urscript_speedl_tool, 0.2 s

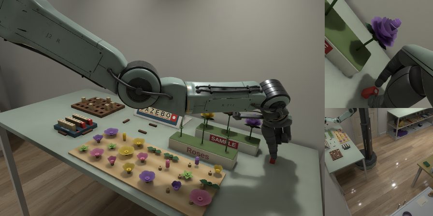R 391 396 616, 25 96 -12, 51 -2 86, 10, tips 20 35 149, 21 77 150, 8 52 89, -13 48 80. Camera 445, 1 38 93, 100 -3 0

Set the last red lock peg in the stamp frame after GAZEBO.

speedl(in_tool([0.004, 0.001, 0.026, 0.00, 0.00, 0.00]), a=5)
rq_move(233)
set_thumb([0.000, 0.000, 0.000])
set_index([0.000, 0.000, 0.000])
set_middle([0.000, 0.000, 0.000])
set_ring([0.000, 0.000, 0.000])
